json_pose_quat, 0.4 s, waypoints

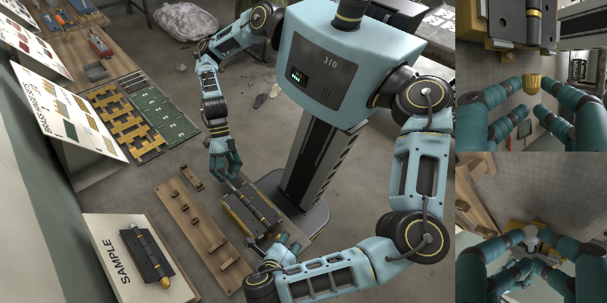R 384 -24 880, 26 65 -71, -93 -1 -36, 15, tips 19 -15 130, 19 16 130, -19 5 126, -19 -5 126. L 386 232 866, -72 -27 -65, -67 -2 75, 17, tips 18 17 131, 19 -16 131, -19 -9 129, -19 10 130. Base. Camera 652 316 1565, -38 -49 -79, -79 61 1
{"right": {"position": [0.384, -0.024, 0.880], "rotation": [0.361, -0.702, 0.602, 0.122], "gripper": 0.015, "thumb": [0.019, -0.015, 0.130], "index": [0.019, 0.016, 0.130], "middle": [-0.019, 0.005, 0.126], "ring": [-0.019, -0.005, 0.126]}, "left": {"position": [0.386, 0.232, 0.866], "rotation": [0.370, 0.684, -0.596, -0.201], "gripper": 0.017, "thumb": [0.018, 0.017, 0.131], "index": [0.019, -0.016, 0.131], "middle": [-0.019, -0.009, 0.129], "ring": [-0.019, 0.010, 0.130]}, "base": [0.000, 0.000, 0.000]}

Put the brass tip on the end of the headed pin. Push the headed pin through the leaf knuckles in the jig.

{"right": {"position": [0.384, 0.016, 0.880], "gripper": 0.000, "thumb": [0.019, 0.007, 0.119], "index": [0.019, -0.018, 0.109], "middle": [-0.019, -0.015, 0.113], "ring": [-0.019, 0.015, 0.113]}, "left": {"position": [0.387, 0.220, 0.866], "gripper": 0.002, "thumb": [0.018, 0.014, 0.131], "index": [0.019, -0.011, 0.129], "middle": [-0.019, -0.011, 0.130], "ring": [-0.019, 0.011, 0.130]}}
